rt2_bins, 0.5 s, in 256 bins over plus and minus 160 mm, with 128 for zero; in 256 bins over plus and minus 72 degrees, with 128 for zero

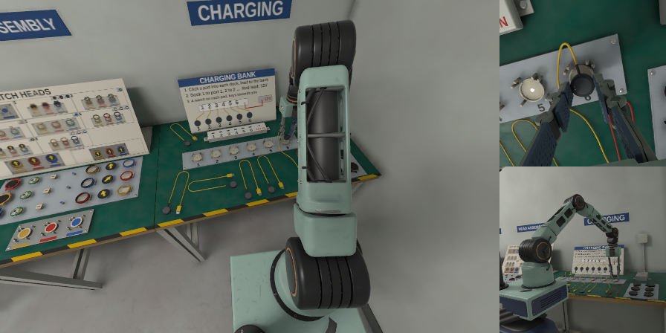R 611 -117 63, 1 0 -100, 14 -99 1, 33. Base. Camera -6 127 650, 60 -7 -79, -11 -99 0

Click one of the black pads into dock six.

0 128 129 108 128 128 127 205 128 128 128
